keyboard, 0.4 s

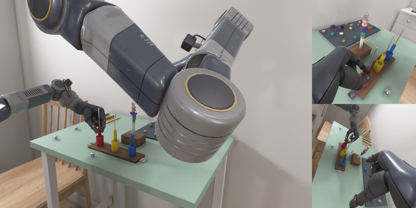R 60 149 625, -11 99 13, -63 -17 75, 72, tips 15 -12 123, 15 106 124, 6 44 74, -10 40 67, -21 39 59. L -208 323 806, 37 70 -61, -86 1 -50, 0, tips 18 -37 123, 17 -56 125, 6 -44 65, -10 -40 57, -21 -40 52. Base. Camera 391, 1 26 97, 100 -2 0

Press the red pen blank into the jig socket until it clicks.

R> x1 L> r10 middle 0 -1 -1 ring 0 -2 -1 little 0 -1 -1
